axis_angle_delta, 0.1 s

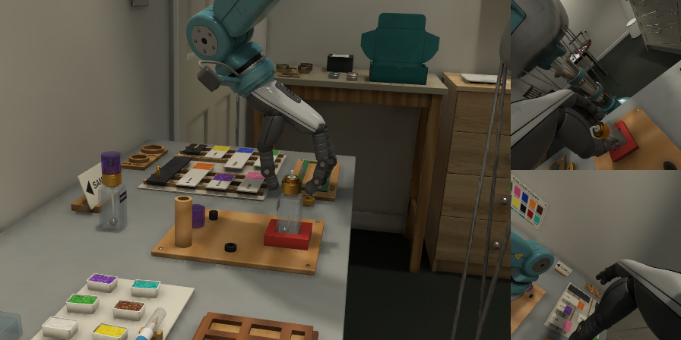R 469 -21 361, 0 0 -100, 100 0 0, 96, tips 15 -12 123, 21 106 124, 4 106 125. L 392 121 93, 0 0 -100, 97 23 0, 35, tips 14 -21 124, 25 -71 125, 7 -72 126. Camera 223 833 332, 29 -91 -29, -95 -31 4

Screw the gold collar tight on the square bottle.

right position: 0.0 0.0 0.0
left position: 0.1 0.1 0.0; rotation: 0.00 0.00 1.00 21.0; gripper: 3.7; thumb: 0.1 0.0 0.0; index: -0.1 -0.1 0.1; middle: 0.0 0.0 0.0
